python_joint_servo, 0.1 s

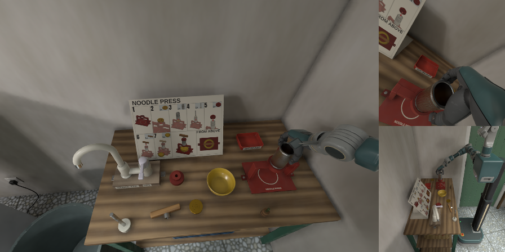R joints 44 92 -67 114 56 -38 43, 453 -398 1002, -1 1 -100, 100 -5 -2, 65, tips 15 6 125, 23 87 125, 6 86 125, -10 40 66, -22 40 59. Torso joints 822. Base. Camera 130 -12 1542, 66 -5 -75, -7 -100 0
arm.servo_j([0.763, 1.602, -1.172, 1.982, 0.978, -0.656, 0.748])
arm.gripper.move(0.065)
arm.move_thumb(0.015, 0.006, 0.125)
arm.move_index(0.023, 0.087, 0.125)
arm.move_middle(0.006, 0.086, 0.125)
arm.move_ring(-0.010, 0.040, 0.066)
arm.move_little(-0.022, 0.040, 0.059)
torso.move(0.822)
base.move(0.000, 0.000, 0.000)

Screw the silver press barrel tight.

arm.servo_j([0.749, 1.607, -1.154, 1.897, 1.355, -0.545, 0.174])
arm.move_thumb(0.015, 0.007, 0.125)
arm.move_index(0.023, 0.088, 0.125)
arm.move_middle(0.006, 0.087, 0.125)
arm.move_little(-0.021, 0.040, 0.060)
